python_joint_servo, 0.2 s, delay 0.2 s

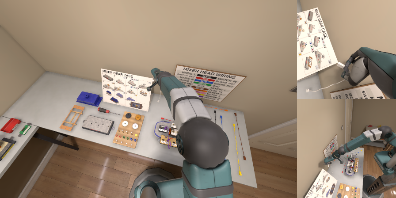R joints -88 49 74 7 -15, 76 755 328, 16 23 -96, -18 96 20, 0, tips 18 41 107, 20 51 108, 7 45 62. Torso joints 813. Base. Head 82 58. Camera -49 241 931, 7 52 -85, 99 -14 0
arm.servo_j([-1.543, 0.861, 1.287, 0.120, -0.261])
arm.gripper.move(0.000)
arm.move_thumb(0.018, 0.041, 0.107)
arm.move_index(0.020, 0.051, 0.108)
arm.move_middle(0.007, 0.045, 0.062)
torso.move(0.813)
base.move(0.000, 0.000, 0.000)
head.move(1.431, 1.014)

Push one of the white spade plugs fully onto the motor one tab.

arm.servo_j([-1.545, 0.862, 1.286, 0.121, -0.261])
arm.move_thumb(0.019, 0.055, 0.097)
arm.move_index(0.021, 0.039, 0.099)
arm.move_middle(0.007, 0.046, 0.062)
base.move(-0.097, 0.006, -0.126)
